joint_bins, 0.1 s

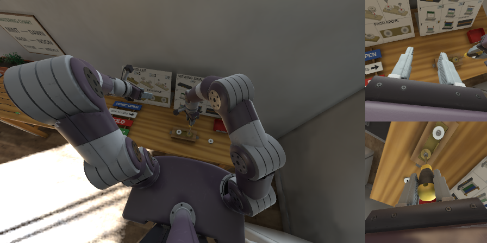R joints -34 30 23 89 0 38 83, 408 48 229, 0 -1 -100, 75 66 -1, 31. L joints 37 -8 26 116 63 41 71, 418 298 408, 61 -27 -74, -41 -91 0, 50. Torso joints 779. Base. Camera 9 15 880, 51 10 -86, 20 -98 0

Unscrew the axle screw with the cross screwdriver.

129 129 128 127 130 130 168 58 128 128 128 128 128 128 128 135 128 128 128 128
